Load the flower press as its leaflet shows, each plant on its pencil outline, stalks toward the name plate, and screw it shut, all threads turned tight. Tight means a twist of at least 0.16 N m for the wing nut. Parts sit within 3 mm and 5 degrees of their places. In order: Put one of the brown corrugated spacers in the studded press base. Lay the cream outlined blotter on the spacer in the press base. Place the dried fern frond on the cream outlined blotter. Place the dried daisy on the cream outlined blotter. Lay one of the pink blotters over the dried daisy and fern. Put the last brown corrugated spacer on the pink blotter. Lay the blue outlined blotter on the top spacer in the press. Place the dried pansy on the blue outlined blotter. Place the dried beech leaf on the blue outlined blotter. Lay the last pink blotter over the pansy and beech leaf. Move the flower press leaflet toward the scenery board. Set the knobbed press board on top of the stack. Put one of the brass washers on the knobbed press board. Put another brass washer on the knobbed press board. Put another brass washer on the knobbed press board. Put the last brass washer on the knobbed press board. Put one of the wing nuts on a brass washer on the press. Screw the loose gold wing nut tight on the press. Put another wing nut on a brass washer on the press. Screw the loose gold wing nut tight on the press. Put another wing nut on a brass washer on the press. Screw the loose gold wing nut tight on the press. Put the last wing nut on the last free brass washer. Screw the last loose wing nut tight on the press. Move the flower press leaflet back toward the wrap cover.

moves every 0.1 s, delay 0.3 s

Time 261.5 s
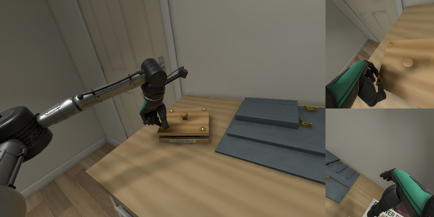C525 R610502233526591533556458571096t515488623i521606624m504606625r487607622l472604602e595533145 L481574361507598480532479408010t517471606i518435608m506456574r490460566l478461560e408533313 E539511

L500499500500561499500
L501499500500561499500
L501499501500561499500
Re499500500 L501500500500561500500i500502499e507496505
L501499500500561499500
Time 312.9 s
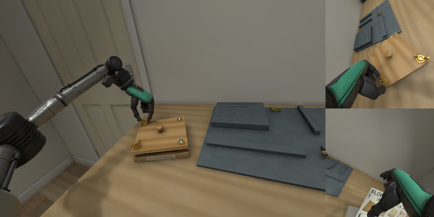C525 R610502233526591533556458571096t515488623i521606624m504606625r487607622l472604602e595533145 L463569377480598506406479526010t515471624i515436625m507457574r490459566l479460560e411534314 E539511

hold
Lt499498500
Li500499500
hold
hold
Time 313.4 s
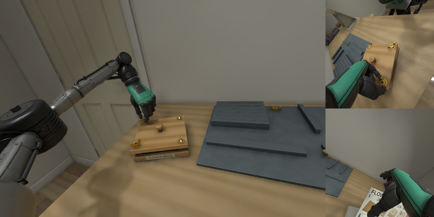C525 R610501233526591533556458571096t515488623i521606624m504606625r487607622l472604602e595533146 L463568376487598516434480572010t514472624i515437625m507457574r490459566l479460560e419531318 E539511

L501495501500477500500t499497499
L501490502500454500500e476499491
L500487503500441500500e470501486
L500488502500440499500t501500500e471502484
L500491502500439499500t501501500e471505484
L499493503500439499500
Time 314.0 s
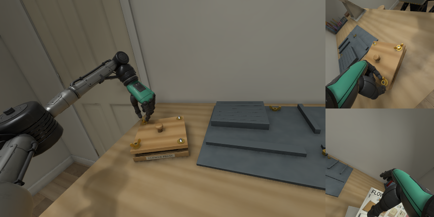C525 R610502233526591533556458571096t515488623i521606624m504606625r487607622l472604602e595533145 L463566376481598509412479542008t514469624i515436625m507457574r490459566l479460560e412531315 E539511

L498496503500439499500
L498498502500439499500
L498499501500440499500
L498500501500440500500
L497500501500439500500
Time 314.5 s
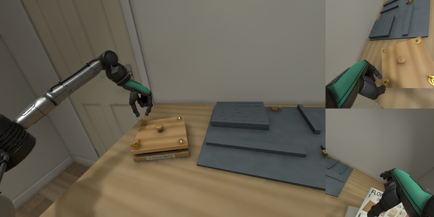C525 R610502233526591533556458571096t515488623i521606624m504606625r487607622l472604602e595533145 L463563377482598488419479445009t514470624i515436625m507457574r490459566l479460560e401534308 E539511

L497499500500439500500e508493505
Re501501501 L497500499500439500500
L498500498499440500500e518487510
L498504498499440500500
L499503499499443500500
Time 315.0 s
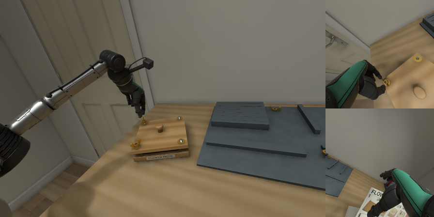C525 R610502233526591533556458571096t515488623i521606624m504606625r487607622l472604602e595533145 L463563377502598479507479402009t514470624i515436625m507457574r490459566l479460560e402534309 E539511

L498513498499462501500
L500516499499487501500
L500514501499520501500
L501506501500545500500
L501500501500558500500
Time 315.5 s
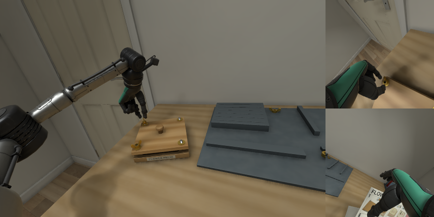C525 R610503233526591533556458571096t515488623i521606624m504606625r487607622l472604602e595533145 L462567377517598488578479440009t514470624i515436625m507457574r490459566l479460560e410531314 E539511

L502499500500561500500
L502499500500561500500
L502499500501561500500
L502499500501561500500t498500501i500501500
L503500499501562500500
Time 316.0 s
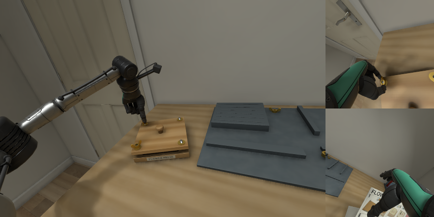C525 R610502233526591533556458571096t515488623i521606624m504606625r487607622l472604602e595533145 L463569377502598479512478403010t516471624i515435625m507457574r490459566l479460560e401536308 E539511

Re499500500 L502499498500562499500e504496503
Re502502503 L502500498500561499500i500502500
L502499498500561499500t498500500e516492512
L501500497500561500500
L501498497500561500500t498500499
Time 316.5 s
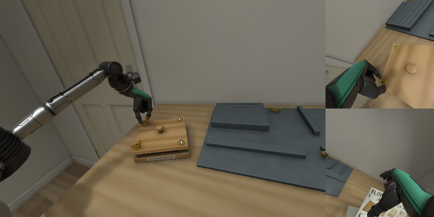C525 R610502233526591533556458571096t515488623i521606624m504606625r487607622l472604602e595533145 L464569377483598487422478441010t516471625i515435625m507457574r490459566l479460560e401536309 E539511

L500500497500561500500e530491517
L500500497500561500500t498499499
L500499498500553500500
L500495499499514500500
L501491501499470500500t498498499e485498494
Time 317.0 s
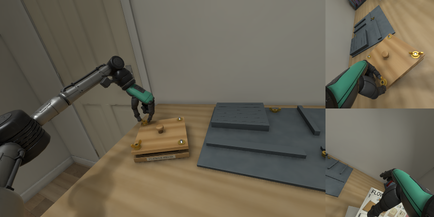C525 R610502233526591533556458571096t515488623i521606624m504606625r487607622l472604602e596533146 L464569376481598508410479538011t515472625i515436626m507457574r490459566l479460560e414532316 E539511

L500488502500443500500i500499500e471501486
L500488503500437500500t501499500e469503483
L499491503500436499500t501500501e470506483
L499493503500436499500
L498496502500437499500t501501500
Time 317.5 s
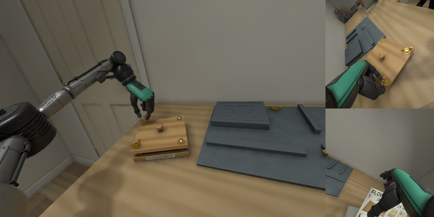C525 R610501233526591533556458571096t515488623i521606624m504606625r487607622l472604602e596533146 L464565376479598504405479521009t513470624i515436626m507457574r490459566l479460560e409531313 E539511

L498498502500437500500
L498499502501437500500
L498500501501437500500
L497500500500437499500e504496502
L497500500500437499500
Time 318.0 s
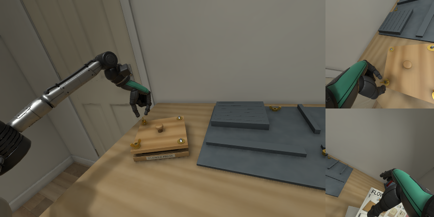C525 R610502233526591533556458571096t515488623i521606624m504606625r487607622l472604602e595533146 L463563377486598483437478425010t515471624i515436626m507457574r490459566l479460560e400534307 E539511

L497499499499436500500
L498501498499437501500e523486512
L498502498499437501500
L498505498499441501500
L499512498499460500500
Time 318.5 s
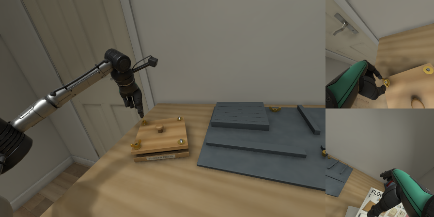C525 R610502233526591533556458571096t515488623i521606624m504606625r487607622l472604602e596533146 L463563377509598481537479410010t515471624i515436626m507457574r490459566l479460560e405531311 E539511

L499517498
L499513499
hold
hold
L500500500
